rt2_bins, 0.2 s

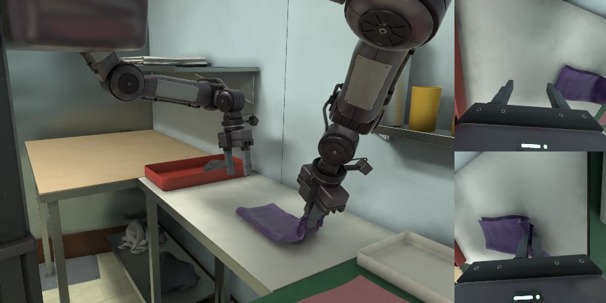R 466 -196 50, 14 36 -92, -29 -88 -38, 7. L 539 108 81, -4 -21 -98, -8 -97 21, 70. Base. Camera -168 -621 388, 65 72 -24, 74 -67 0

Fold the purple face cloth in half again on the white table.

0 132 150 147 120 126 129 243 128 128 128 128 128 128 93 128 128 128
